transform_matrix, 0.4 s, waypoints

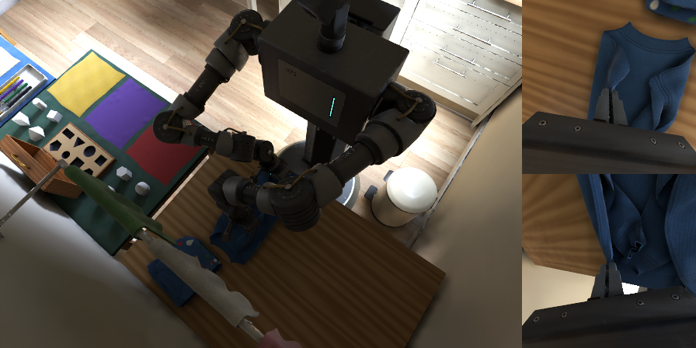R 293 35 838, -3 52 -85, -2 -85 -52, 3. L 513 26 854, 7 22 -97, 0 -97 -22, 3. Base. Camera 618 267 1949, -25 -28 -93, -60 79 -8
right matrix: 0.999 -0.019 -0.030 0.293 -0.001 -0.853 0.522 0.035 -0.035 -0.522 -0.852 0.838; gripper: 0.003
left matrix: 0.997 0.002 0.071 0.513 -0.014 -0.974 0.224 0.026 0.070 -0.225 -0.972 0.854; gripper: 0.003
base: 0.000 0.000 0.000

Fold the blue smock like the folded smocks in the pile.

right matrix: 0.999 -0.017 -0.031 0.292 0.007 -0.775 0.632 0.029 -0.034 -0.632 -0.774 0.822; gripper: 0.002
left matrix: 0.994 0.012 0.106 0.512 -0.020 -0.957 0.290 0.005 0.104 -0.291 -0.951 0.832; gripper: 0.000
